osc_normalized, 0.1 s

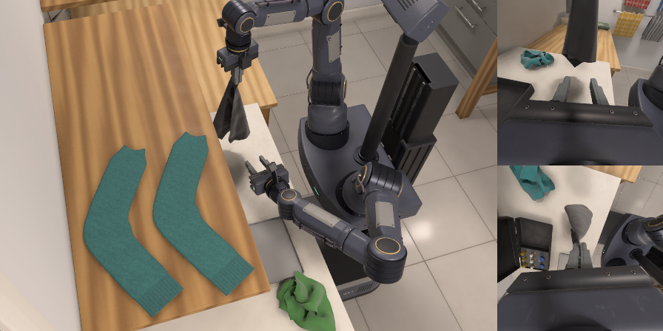R 405 -143 390, 1 0 -100, -95 -31 -1, 2. L 387 4 160, 14 -94 -31, -99 -15 0, 38. Base. Camera 724 866 1466, -20 -54 -82, -95 30 3

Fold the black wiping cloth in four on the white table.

[0.000, 0.000, 0.000, 0.000, 0.000, 0.000, 1.00, 0.000, 0.000, 0.000, 0.000, 0.000, 0.000, 0.31, 0.000, 0.000, 0.000]
